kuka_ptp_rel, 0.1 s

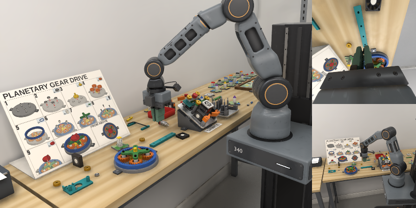R joints 43 17 113 -1 51 -52, 354 -280 104, -1 0 -100, -17 99 0, 6. Torso joints 475. Base. Camera 1013 544 482, -59 -75 -29, -77 63 -7

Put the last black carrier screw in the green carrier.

PTP_REL {A1 -1.11, A2 1.32, A3 -1.87, A4 0.56, A5 0.72, A6 -3.01}
GRIP(0.0)
